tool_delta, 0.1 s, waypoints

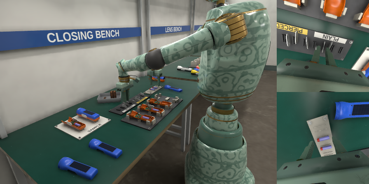R 109 407 1255, 0 100 -1, 79 -1 -62, 60. L -98 402 956, 0 100 -1, -57 0 -82, 18. Base. Camera 452, -2 35 94, 100 5 0

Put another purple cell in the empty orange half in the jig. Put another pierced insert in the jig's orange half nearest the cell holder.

R499500504500500499500 L500501501500500500495 B500500500
